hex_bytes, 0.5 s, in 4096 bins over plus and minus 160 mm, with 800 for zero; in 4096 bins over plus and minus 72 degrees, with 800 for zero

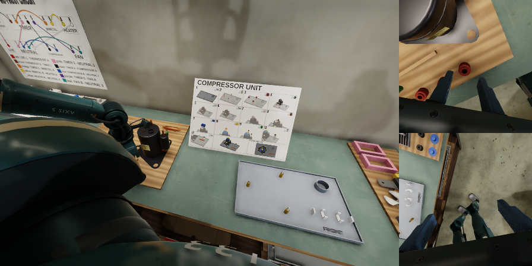R 472 273 -41, 0 100 0, 26 0 -97, 110. L -237 474 377, 0 100 0, 54 0 -84, 44. Base. Head 41 41. Camera 554, 0 66 75, 100 0 0

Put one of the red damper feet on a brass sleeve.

8008008008008008000007EA7F38717FC80980C98E800800800800800
